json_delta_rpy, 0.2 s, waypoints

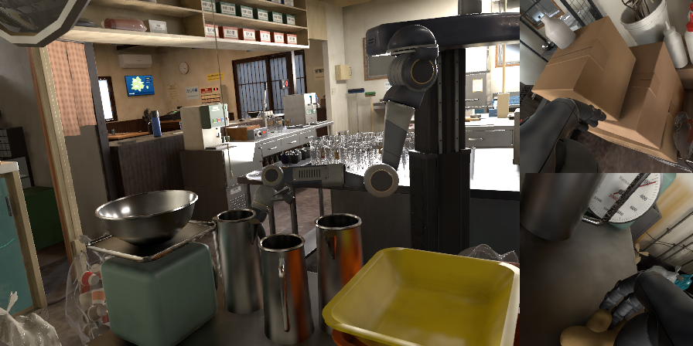R 26 -689 26, 0 0 -100, 41 -91 0, 41, tips 15 11 124, 21 74 125, 3 58 127, -13 82 121, -28 62 109. L 487 -83 465, 0 0 -100, -100 0 0, 96, tips 15 12 123, 21 -106 124, 4 -106 125, -13 -107 122, -28 -104 102. Camera 1106 -821 482, -97 16 -19, 18 98 -9

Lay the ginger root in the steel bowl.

{"right": {"position": {"x": 0.9, "y": -0.9, "z": 27.2}, "grip": 0.27, "thumb": {"thumb_x": -0.1, "thumb_y": 14.3, "thumb_z": -1.1}, "index": {"index_x": 0.0, "index_y": -7.1, "index_z": -1.1}, "middle": {"middle_x": 0.5, "middle_y": -8.8, "middle_z": -3.9}, "ring": {"ring_x": 0.0, "ring_y": -1.8, "ring_z": 0.0}, "little": {"little_x": 0.1, "little_y": -1.9, "little_z": 0.0}}, "left": {"position": {"x": -0.2, "y": 0.2, "z": 0.1}, "rotation": {"roll": -0.1, "pitch": -0.1, "yaw": 0.0}}}
